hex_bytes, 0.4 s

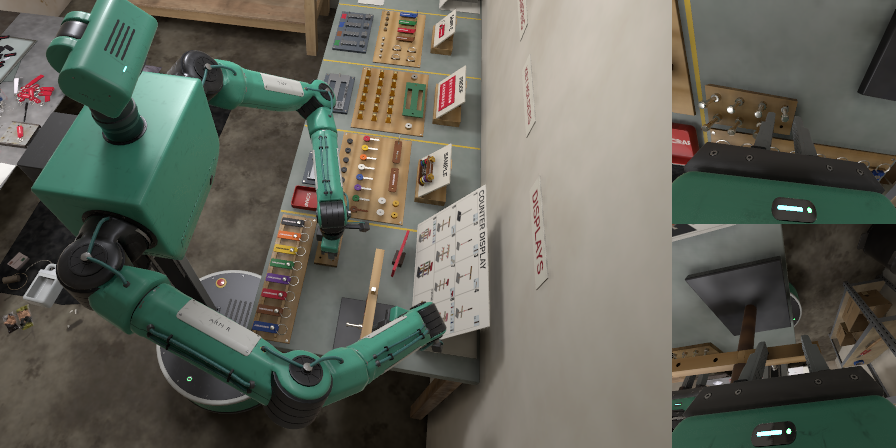R 109 1152 353, -48 88 8, -16 0 -99, 50. L 0 1229 653, 1 100 1, -17 1 -99, 26. Base. Camera 1299, 1 85 52, 100 -1 0

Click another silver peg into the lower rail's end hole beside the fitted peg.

8008008008008008008A980180D9737FE7F87FFC25800800800
